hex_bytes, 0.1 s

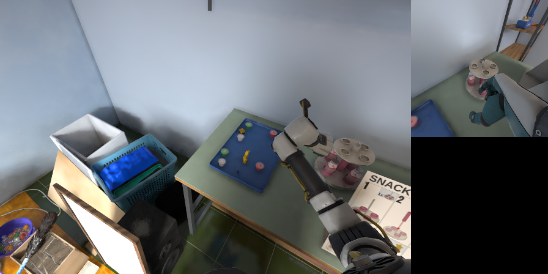R 405 551 520, 9 86 50, 99 -1 -15, 32, tips 15 14 125, 15 78 125, 6 44 74, -10 40 66, -22 39 60. Base. Head -20 43. Camera 731, 0 70 71, 100 0 0

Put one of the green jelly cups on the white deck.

7F96E484C84D7F3770B2180682D7F48077D07FA8008007F4800800800800800800800800800800800
